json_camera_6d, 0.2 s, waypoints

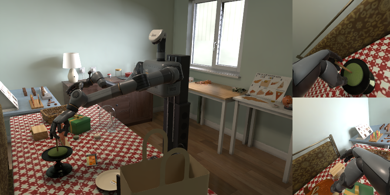R -540 -35 1630, -37 75 -54, -89 -12 43, 84, tips 17 -4 124, 28 96 125, 6 97 124, -17 97 121. L -454 200 1182, -1 99 15, 66 -10 74, 42, tips 16 -23 124, 28 -95 126, 6 -70 125, -13 -40 67. Base. Camera 715, 1 -96 -27
{"right": {"position": [-0.540, -0.035, 1.630], "rotation": [-0.261, -0.645, -0.718, -0.892, -0.123, 0.434], "gripper": 0.084, "thumb": [0.017, -0.004, 0.124], "index": [0.028, 0.096, 0.125], "middle": [0.006, 0.097, 0.124], "ring": [-0.017, 0.097, 0.121]}, "left": {"position": [-0.454, 0.200, 1.182], "rotation": [-0.749, -0.104, 0.654, 0.663, -0.105, 0.742], "gripper": 0.042, "thumb": [0.016, -0.023, 0.124], "index": [0.028, -0.095, 0.126], "middle": [0.006, -0.070, 0.125], "ring": [-0.013, -0.040, 0.067]}, "base": [0.000, 0.000, 0.000]}

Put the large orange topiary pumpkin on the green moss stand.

{"right": {"position": [-0.540, -0.035, 1.630], "rotation": [-0.261, -0.645, -0.718, -0.892, -0.123, 0.434], "gripper": 0.084, "thumb": [0.017, -0.003, 0.124], "index": [0.028, 0.096, 0.125], "middle": [0.006, 0.097, 0.124], "ring": [-0.017, 0.097, 0.121]}, "left": {"position": [-0.453, 0.199, 1.181], "rotation": [-0.749, -0.104, 0.654, 0.663, -0.105, 0.742], "gripper": 0.044, "thumb": [0.016, -0.024, 0.124], "index": [0.029, -0.099, 0.125], "middle": [0.006, -0.070, 0.124], "ring": [-0.013, -0.040, 0.067]}, "base": [0.000, 0.000, 0.000]}
